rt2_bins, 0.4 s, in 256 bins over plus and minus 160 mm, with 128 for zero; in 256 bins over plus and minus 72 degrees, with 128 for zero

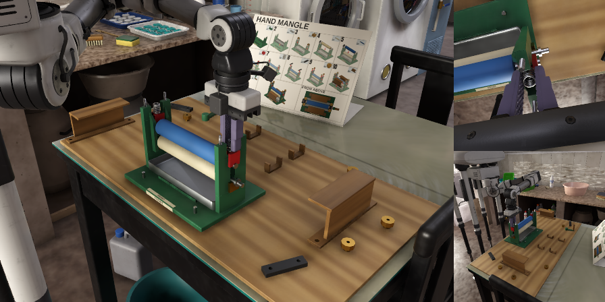R 552 -152 182, -1 0 -100, 0 -100 0, 16. Base. Camera 5 -724 609, 59 64 -49, 73 -68 0

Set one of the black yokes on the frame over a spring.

0 128 128 131 128 128 128 195 128 128 128
